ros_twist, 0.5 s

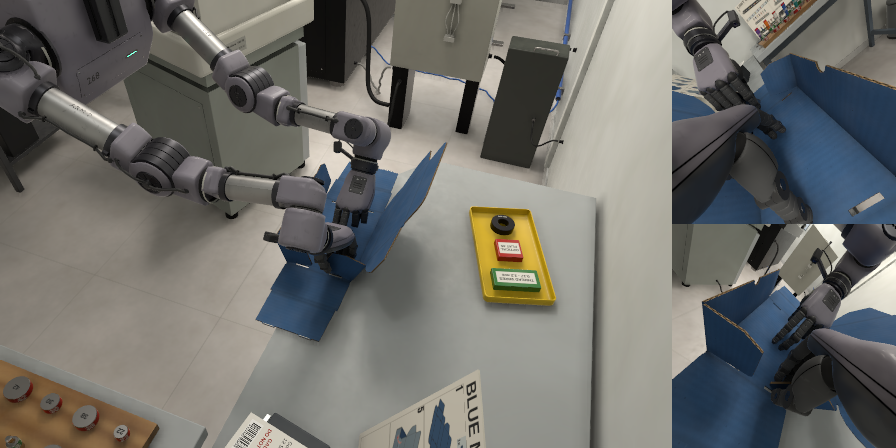R 672 -102 845, 13 1 -99, -3 100 0, 10, tips 15 33 124, 21 57 126, 5 57 125, -11 54 121, -30 58 110. L 645 49 815, 2 -3 -100, -5 100 -3, 96, tips 15 12 122, 26 -105 124, 5 -106 125, -11 -40 66, -27 -38 60. Base. Camera 982 -754 1695, -29 64 -71, 91 42 1

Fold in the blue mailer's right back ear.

right_twist: {linear: {x: 0.000, y: 0.000, z: 0.000}, angular: {x: 0.00, y: 0.00, z: 0.00}}
right_gripper: {position: 0.000}
right_thumb: {thumb_x: 0.004, thumb_y: 0.037, thumb_z: -0.015}
right_index: {index_x: -0.002, index_y: -0.022, index_z: -0.009}
right_middle: {middle_x: 0.000, middle_y: -0.011, middle_z: -0.006}
right_ring: {ring_x: -0.001, ring_y: -0.003, ring_z: 0.000}
right_little: {little_x: 0.003, little_y: -0.011, little_z: 0.000}
left_twist: {linear: {x: 0.000, y: 0.000, z: 0.000}, angular: {x: 0.00, y: 0.00, z: 0.00}}
left_gripper: {position: 0.088}
left_thumb: {thumb_x: 0.000, thumb_y: 0.000, thumb_z: 0.000}
left_index: {index_x: 0.000, index_y: 0.000, index_z: 0.000}
left_middle: {middle_x: 0.000, middle_y: 0.000, middle_z: 0.000}
left_ring: {ring_x: 0.000, ring_y: 0.000, ring_z: 0.000}
left_little: {little_x: 0.000, little_y: 0.000, little_z: 0.000}
cmd_vel: {linear: {x: 0.000, y: 0.000}, angular: {z: 0.000}}
